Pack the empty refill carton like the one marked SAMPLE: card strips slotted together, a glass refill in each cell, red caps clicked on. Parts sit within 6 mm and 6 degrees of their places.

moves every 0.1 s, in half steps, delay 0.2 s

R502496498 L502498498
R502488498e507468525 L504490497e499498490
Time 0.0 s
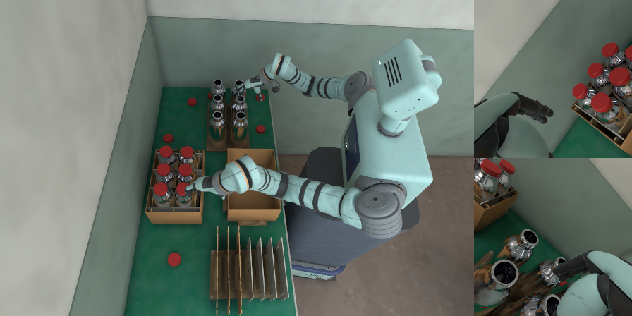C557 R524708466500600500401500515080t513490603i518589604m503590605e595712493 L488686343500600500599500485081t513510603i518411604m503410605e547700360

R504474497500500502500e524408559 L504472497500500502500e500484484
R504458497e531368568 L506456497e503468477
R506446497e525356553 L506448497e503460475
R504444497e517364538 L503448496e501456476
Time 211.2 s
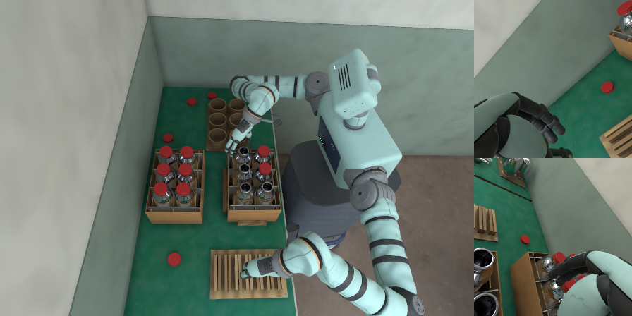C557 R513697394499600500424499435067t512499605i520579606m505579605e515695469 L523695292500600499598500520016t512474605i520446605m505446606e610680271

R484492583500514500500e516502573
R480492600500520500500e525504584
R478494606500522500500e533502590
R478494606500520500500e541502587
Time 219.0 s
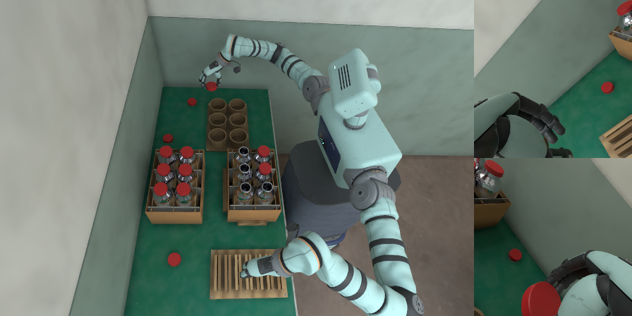C557 R483708480500600500402500479040t512511605i520564605m504564605e557698530 L523695292500600499598500520016t512474605i520446605m505446606e610680271

R524496396498482500500e447500464
R526500396498482500500e445504460
R530500397498482500500e444506456
R536500397496482500500e446508450
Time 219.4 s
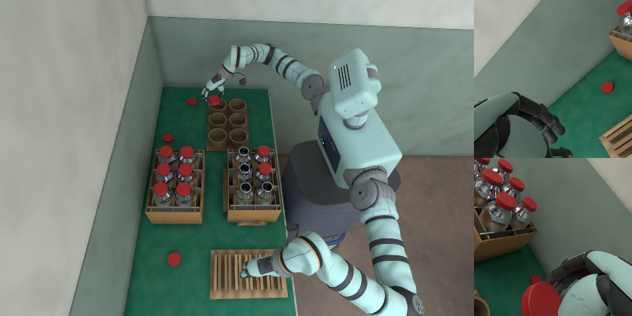C557 R488707458500600500406500465040t512511605i520564605m504564605e547695524 L523695292500600499598500520016t512474605i520446605m505446606e610680271

R540500399496482500500e448508448
R543500400498482500500e445506440
R545500402498482500500e447504436
R549500404498482498500e451502432
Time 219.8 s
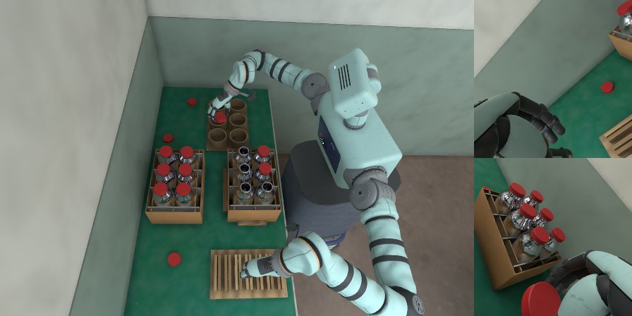C557 R495707435500600500412500453040t512511605i520564605m504564605e535695513 L523695292500600499598500520016t512474605i520446605m505446606e610680271

R553500406498482498500e452500427
R555500408498482500500e456498423
R559500411498482500500e462498421
R562500413498482500500e468496416
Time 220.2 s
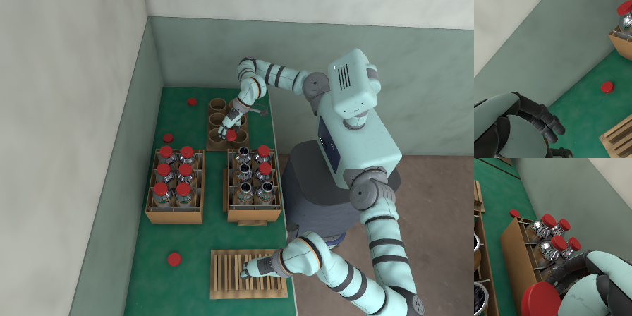C557 R506708414500600500419500441040t512511605i520564605m504564605e524695498 L523695292500600499598500520016t512474605i520446605m505446606e610680271

R564500415498484500500e471494414
R566500417498484500500e477494409
R566500417498482498500t503543483e485496405
R566500419498482498500e491496406
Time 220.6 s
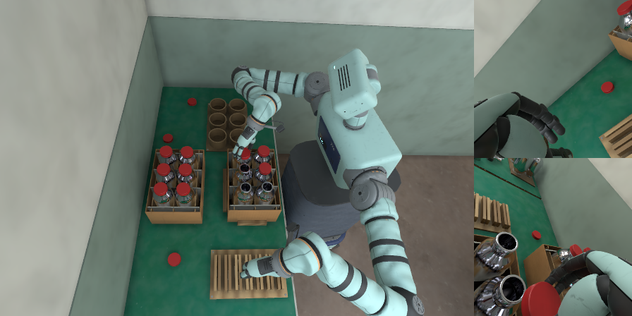C557 R520709394500600500427500432040t512511605i520564605m504564605e516692480 L523695292500600499598500520016t512474605i520446605m505446606e610680271

R568500423498484500500e497496408
R565500427498486500500e503498409
R552498442498488500500e507502429
R535498461498492500500
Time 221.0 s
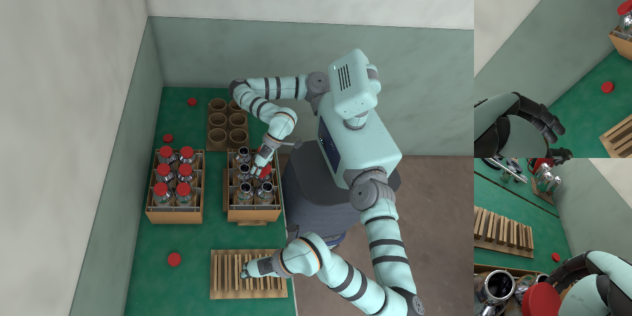C557 R534710376500600500436500423040t511511605i520563605m504564605e514690459 L523695292500600499598500520016t512474605i520446605m505446606e610680271

R519498483498496498500
Rt505541485i498478494m501479492
Rt503534490i498482496m501482494
Rt503532491i498483496m501483494
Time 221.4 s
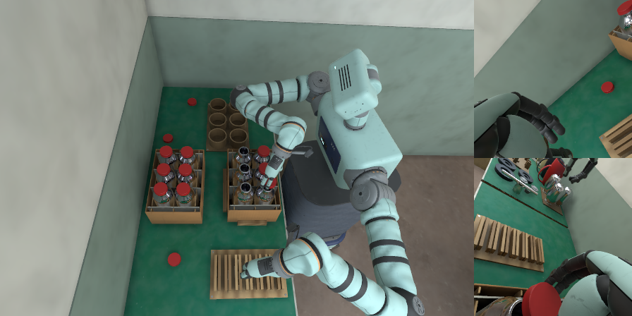C557 R541710369501600500440500420040t511511605i520563605m504564605e515689447 L523695292500600499598500520016t512474605i520446605m505446606e610680271

hold
Rt504533491
hold
R502496504
hold
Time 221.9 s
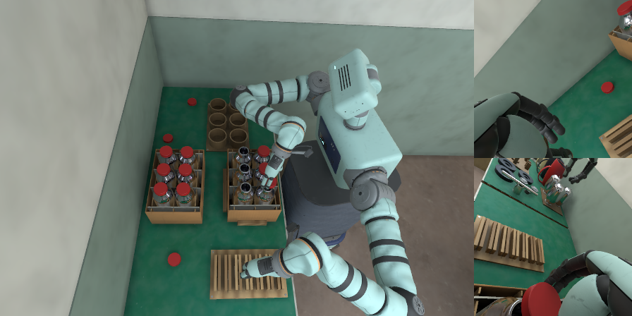C557 R541710369501600499440500420040t511510604i520563605m506564605e515689447 L523695292500600499598500520016t512474605i520446605m505446606e610680271

hold
hold
R500516504500500502500
R498534504502498502500
R498538504t505533491
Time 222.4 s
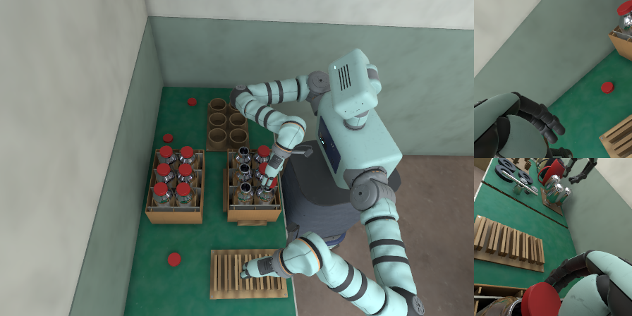C557 R541710369501600499440500420040t511510604i520563605m506564605e515689447 L523695292500600499598500520016t512474605i520446605m505446606e610680271

R500534504500500502500
R502526504e504534502
R502520504
R502516502
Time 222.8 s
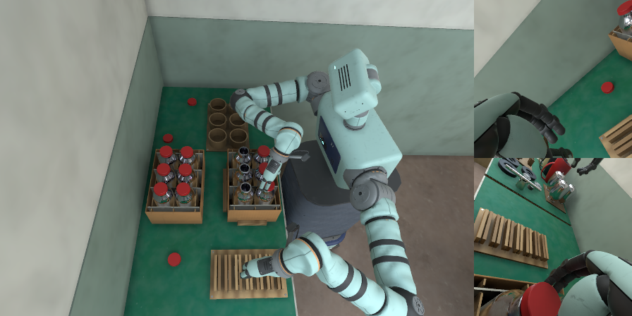C557 R540718369500600500441500419040t512510604i520563605m506564605e516696449 L523695292500600499598500520016t512474605i520446605m505446606e610680271

R502516502
R502516504
R500520504t504538488i498481495m499482494
R500520502t504541486i498479494m498480493
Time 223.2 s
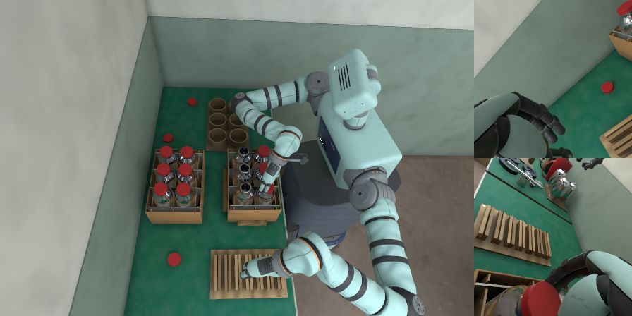C557 R540722369499600500441500419040t512510604i520563605m506563605e516700449 L523695292500600499598500520016t512474605i520446605m505446606e610680271

Rt505545483i498477493m498478492
hold
hold
R500506504
R500496504
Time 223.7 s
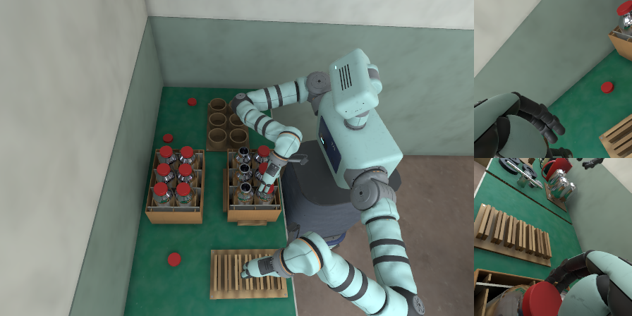C557 R540723369499600500441499419040t512510604i520562605m504563604e516701449 L524695292500600499598500520016t512474605i520446605m505446606e609681271

R500488504
R502482504
R504482504t505542485i497479494m500480493
Rt504535490i498483496m500484495
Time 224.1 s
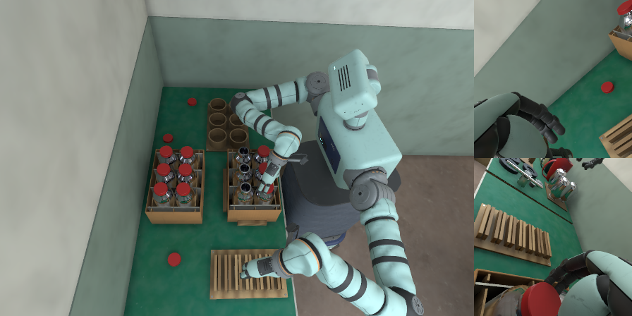C557 R540722369500600500441500419040t512510604i521562605m504563605e516699449 L523695292500600499598500520016t512474605i520446605m505446606e609681271

Rt503533491i498484496
hold
R500498502
R502504502
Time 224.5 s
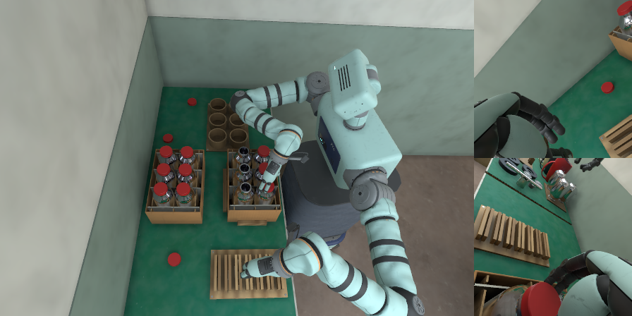C557 R540720370499600500441500419040t512510604i520563605m504563605e516697449 L523695292500600499598500520016t512474605i520446605m505446606e610680271

R502510502e506522500
R502508502
hold
Rt503537488i498481495m500482493
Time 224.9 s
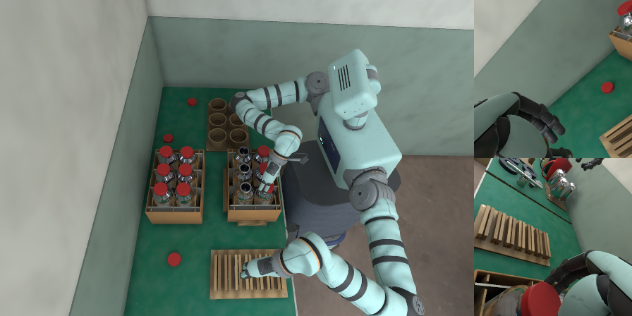C557 R540722369499600500441500419040t512510604i520563605m504563605e516700449 L523695292500600499598500520016t512474605i520446605m505446606e610680271

Rt504541486i498479494m500480492
Rt503534491i498483496m500484495
Rt501512499i499494499m500494499
Rt500499500i500501500m500501500
Rt500499500i500502500m500501500
Rt500499500i500502500m500502500
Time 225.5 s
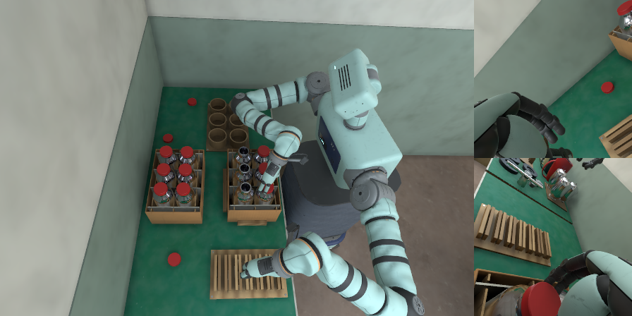C557 R540722369499600500441500419041t512510604i520563605m504563605e516700449 L523695292500600499598500520016t512474605i520446605m505446606e610680271

Rt500499500i500502500m500502500
Rt500496499i500505500m500506500
Rt500493499i500510500m500511500
Rt500491500i500513500m501513500
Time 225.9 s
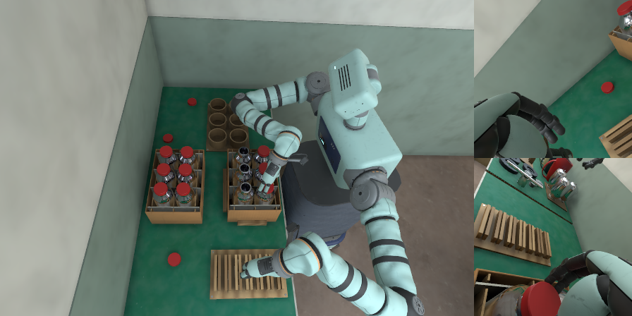C557 R540722369499600500441500419047t512507604i520566605m504566605e516700449 L523695292500600499598500520016t512474605i520446605m505446606e610680271

Rt500495501m501509500
hold
hold
R502492502
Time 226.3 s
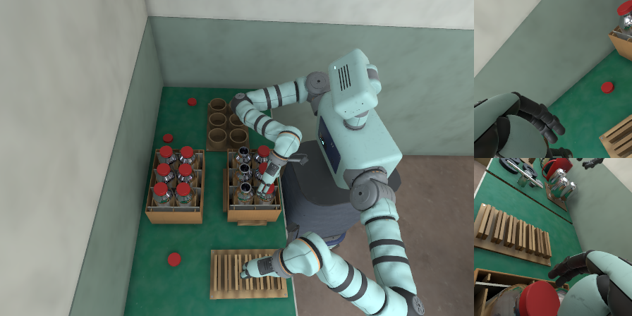C557 R540722369499600500441500419068t512498605i521579605m505579605e516700449 L523695292500600499598500520016t512474605i520446605m505446606e610680271

R502472502
R498450506
R484438527500506500500
R470440550500512500500
R457460569500514500500e493476571
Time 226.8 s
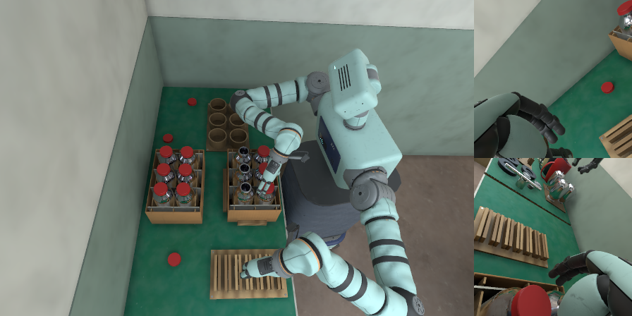C557 R540717370499600500441500419068t512499605i521579605m505579605e515695449 L523695292500600499598500520016t512474605i520446605m505446606e610680271

R448480582500518500500e499500586
R444490587502520500500e503506592
R442494587502520500500
R444498586502520500500
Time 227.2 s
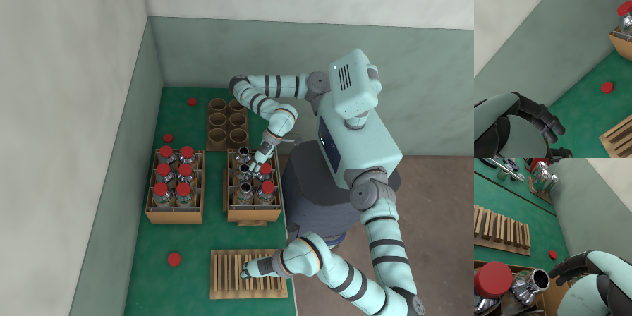C557 R530708384499600500432499426068t512499605i521579605m505579605e514688464 L523695292500600499598500520016t512474605i520446605m505446606e610680271

R446502586502518500500e525518590
R446510586500518500500e533528586
R446518586500520502500e538530581
R448524586502520502500e542530575
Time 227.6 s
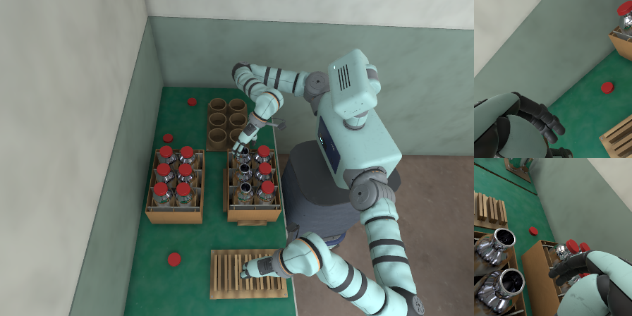C557 R517708402500600500422500437068t512499605i521579605m505579605e517690485 L523695292500600499598500520016t512474605i520446605m505446606e610680271

R450526586502520500500e543530569
R450530586500520500500e549530566
R452532584500520502500e551528558
R454532584502520502500e550524552
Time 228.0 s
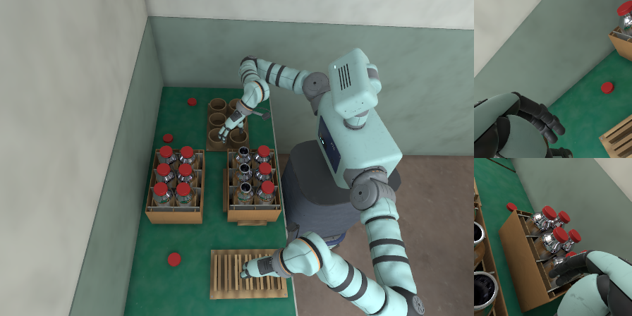C557 R505713421500600500414500449068t512499605i521579605m505579605e527696503 L523695292500600499598500520016t512474605i520446605m505446606e610681271

R454534584502520500500e548522544
R454534582502518500500e545520539
R456534582500518502500e545520533
R456534584500520502500e542518529
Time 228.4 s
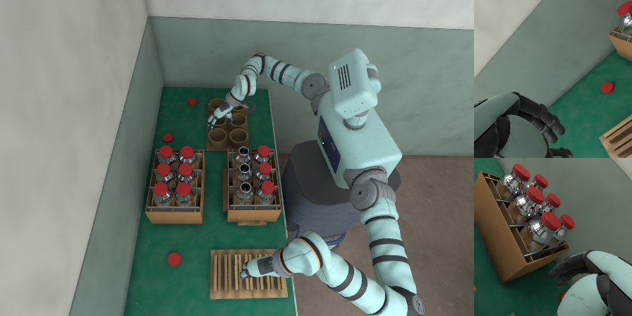C557 R494721440500600500407500463068t512499605i521579605m505579605e538701515 L523695292500600499598501520016t512474605i520446605m505446606e610680271

R456534586500520500500e536516523
R458534585502520500500
R458534583502520502500
R458534583500520502500
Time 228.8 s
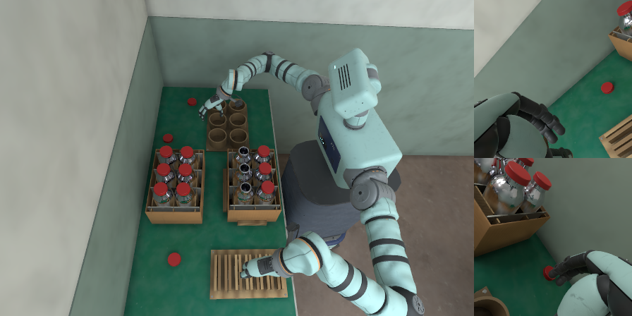C557 R484729458500600500403500476068t512499605i521579605m505579605e548705523 L523695292500600499598500520016t512474605i520446605m505446606e610681271

R460534585500520502500
R462534585500518502500
R462536585502518500500e508524495
R460536585502520500500
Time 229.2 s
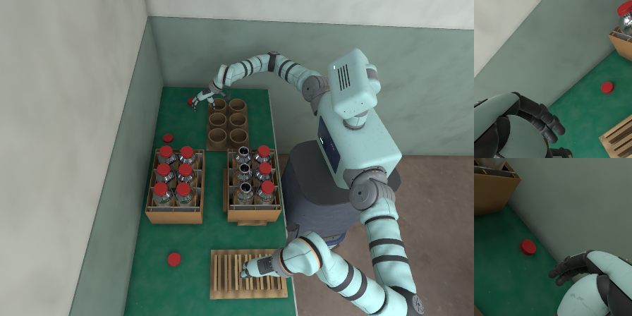C557 R474737477500600500400500491068t512499605i521579605m505579605e554707526 L523695292500600499598500520016t512474605i520446605m505446606e610681271

R462536581500520502500
R467534571500518502500
R473534560500514502500
R476536552500512502500
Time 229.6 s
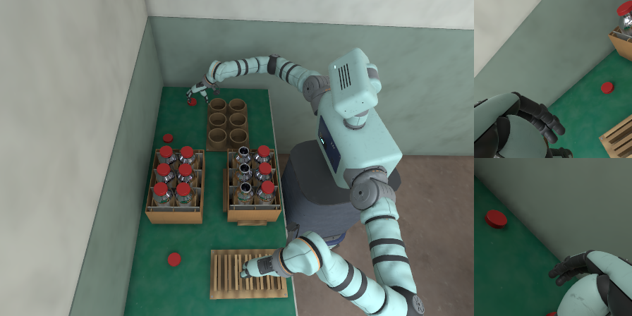C557 R465745496500600500400500505068t512499605i521579605m505579605e556711525 L523695292500600499598500520016t512474605i520446605m505446606e610680271

R480538548502512502500
R479538546502512502500
R479538544500510500500
R483532537500508500500
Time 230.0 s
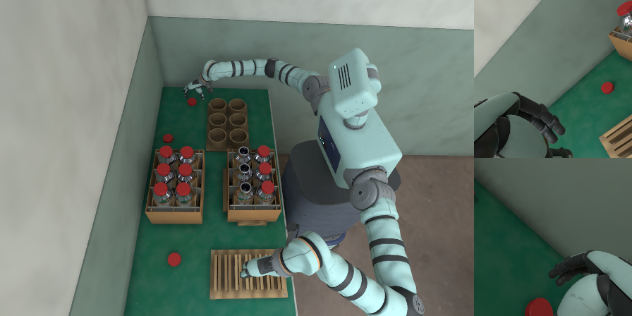C557 R459754509500600500401500515068t512499605i521579605m505579605e554714523 L523695292500600499598500520016t512474605i520446605m505446606e610680271

R486524527500506502500
R493512513500504502500
R500502502
hold
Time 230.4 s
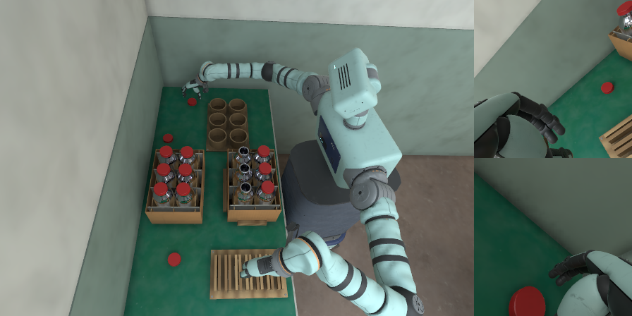C557 R455762518500600500402500522068t512499605i521579605m505579605e552717520 L523695292500600499598500520016t512474605i520446605m505446606e610680271

hold
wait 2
R502496498
R502496496
hold
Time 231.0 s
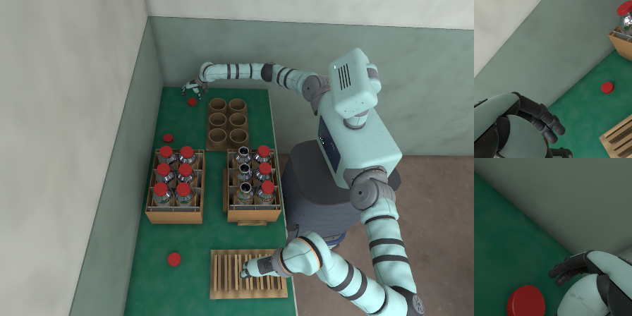C557 R454762518500600500403499522068t512499605i521579605m505579605e552717520 L523695292500600499598500520016t512474605i520446605m505446606e610680271

hold
hold
R502510498t500503500i499495500m500495500
R502524496
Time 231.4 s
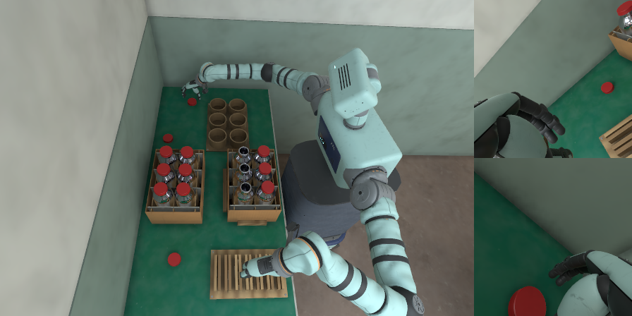C557 R454762518499600500403499522068t512499605i521579605m505579605e551717520 L523695292500600499598500520016t512474605i520446605m505446606e610680271

R502526496i500495500m500495500
R502522498t500503500i500495500m500495500
R504514498i500495500m500495500
R504504500t500503500i500495500m500495500
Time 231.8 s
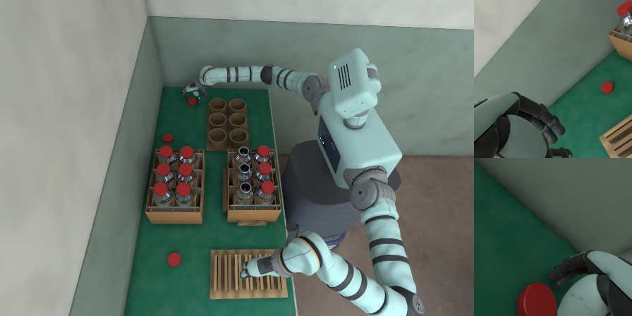C557 R454768517500600500403500522060t512502605i520574605m505574605e551719519 L523695292500600499598500520016t512474605i520446605m505446606e610680271

Ri500495500m500495500
R502498500t500503500i500495500m500495500
Ri500495500m500495500
Rt500503500i500495500m500495500
